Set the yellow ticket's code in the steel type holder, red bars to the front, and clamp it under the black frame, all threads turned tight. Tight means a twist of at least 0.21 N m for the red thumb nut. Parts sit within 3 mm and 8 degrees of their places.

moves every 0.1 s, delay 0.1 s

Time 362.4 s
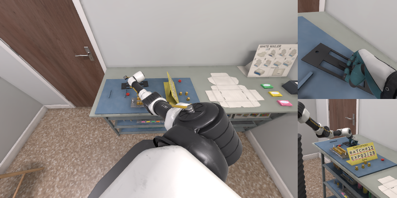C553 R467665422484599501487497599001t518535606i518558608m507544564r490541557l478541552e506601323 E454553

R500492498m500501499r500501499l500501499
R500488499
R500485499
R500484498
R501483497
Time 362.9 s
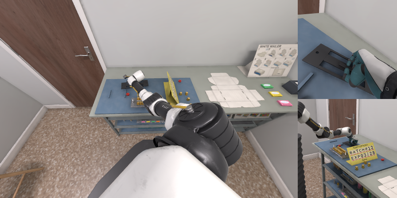C553 R467662421484599501487497599002t518535606i518558608m506545562r490542556l478542551e507602322 E454553

R504476492
R508468486
R514464476500501500500
R518465467499502501500
R522473459499503501500
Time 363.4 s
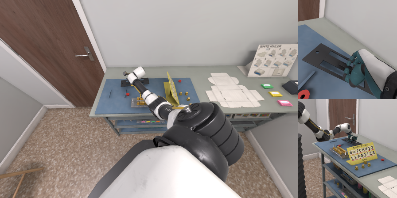C553 R469651417484599502487496599002t518535606i518558608m506545562r490542556l478542551e515607319 E454553

R524482455
R526491452500502500500
R526496452499503500500
R526499453499503501500
R525499453499503501500
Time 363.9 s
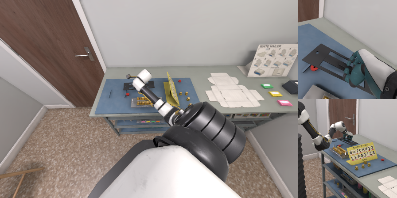C553 R481643397484599502492496600002t518535606i518558608m506545562r490542556l478542551e537616307 E454553

R525499453
R525499454499503500500
R522499459
R518499466500502500500
R512499476500501500500
